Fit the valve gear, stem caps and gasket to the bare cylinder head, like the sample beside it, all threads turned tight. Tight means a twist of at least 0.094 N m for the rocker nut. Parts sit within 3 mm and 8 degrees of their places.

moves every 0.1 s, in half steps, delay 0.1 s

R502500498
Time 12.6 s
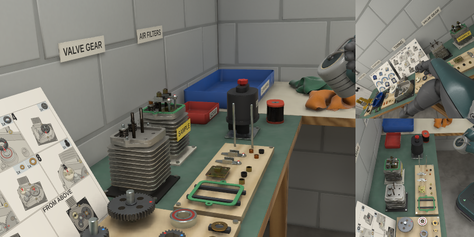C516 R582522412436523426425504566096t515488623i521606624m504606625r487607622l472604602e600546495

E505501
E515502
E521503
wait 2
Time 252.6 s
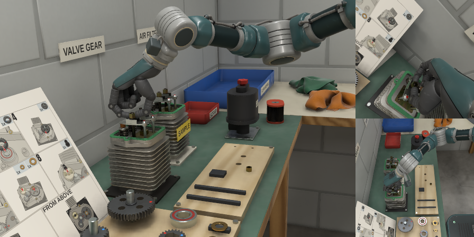C516 R472562469499600500403499525002t517534607i520557608m506544572r490541563l478540557e564529510

Rt502499500i499502500
Rt502498500i499505500
Rt501497500i500504500
Rt497499499i503502499
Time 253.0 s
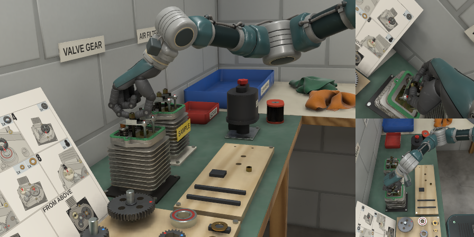C516 R472562469499600500403499525004t519533607i518559608m506544572r490541563l478540557e564529510

Rt492500500i507499500
Rt489502500i509497500
Rt491503500i507496500
Rt497504500i503496500
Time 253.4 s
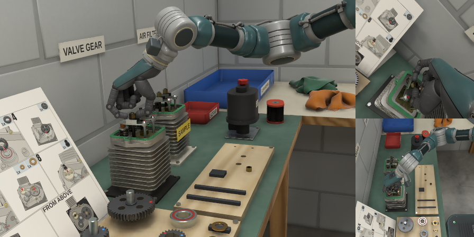C516 R472562469499600500403499525004t510533606i526560608m506544572r490541563l478540557e564529509

Rt502505499i498494499
Rt505507498i496493498
Rt505505499
Rt505504499i497496498
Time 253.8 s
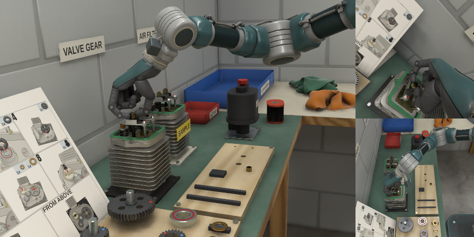C516 R472562469499600500403499525000t509537606i527555608m506544572r490541563l478540557e564529510

Ri496496498
Rt505503498
Rt506503498i496496498
Rt506503497i496496497
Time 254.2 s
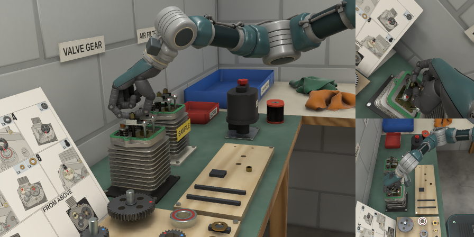C516 R472562469499600500403499525000t512535607i524556609m506544572r490541563l478540557e564529510

Rt506504497i496496497
Rt505505497i497496497
Rt505505498
Rt502499500i499500500
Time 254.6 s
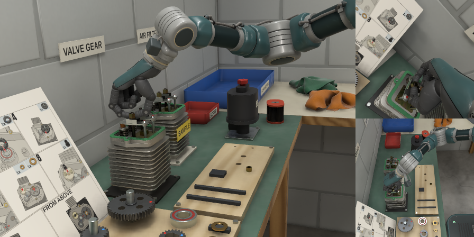C516 R472562469499600500403499525002t517534607i519557608m506544572r490541563l478540557e564529510

Ri499503499
Rt501498499i499505499
Rt499498499i502504499
Rt494499499i506501500
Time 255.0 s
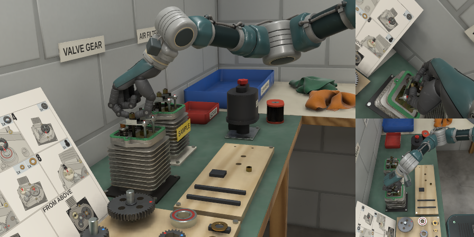C516 R472562469499600500403499525005t519532606i518561607m506544572r490541563l478540557e564529510

Rt490501500i509498500
Rt490502500i508496500
Rt494503500i504496500
Rt500505500i500494500
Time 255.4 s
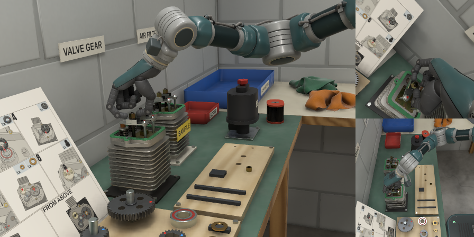C516 R472562469499600500403499525004t508533606i528559607m506544572r490541563l478540557e564529509

Rt504507499i496493499
Rt505507499i496493498
Rt505504499
Ri497496498
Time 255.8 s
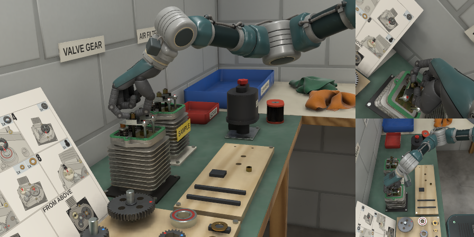C516 R472562469499600500403499525000t509537606i526555608m506544572r490541563l478540557e564529509

Rt505503498
Rt506503498i496497497
Rt506503498i496497497
Rt506504497i495496497
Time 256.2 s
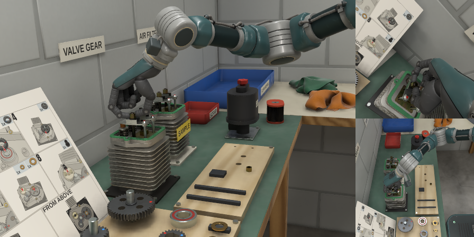C516 R472562469499600500403499525000t513535607i524556608m506544572r490541563l478540557e564529510

Rt505504497
Rt505505498i498495498
hold
Rt502499500i499502500
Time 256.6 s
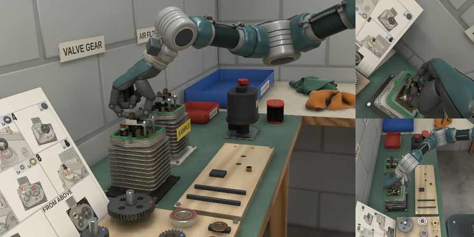C516 R472562469499600500403499525002t517534607i519557608m506544572r490541563l478540557e564529510

Rt502498499i499505499
Rt500498499i500505499
Rt496499499i504502499
Rt491500500i508499500
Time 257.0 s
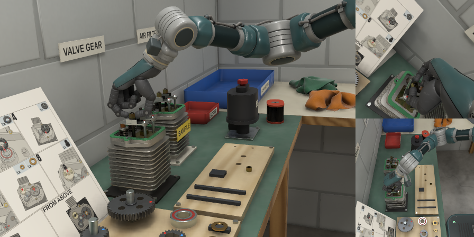C516 R472562469499600500403499525006t519532606i518561608m506544572r490541563l478540557e564529510

Rt490502500i510496500
Rt493503500i506496500
Rt498504500i501495500
Rt502506499i497494499
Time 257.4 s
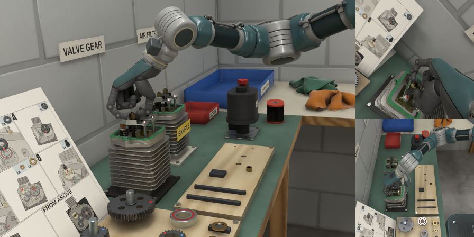C516 R472562469499600500403499525002t508534606i528558608m506544572r490541563l478540557e564529509

Rt505507499i496493498
Rt505505499
Rt505504499i497496498
Rt505503498i496496497
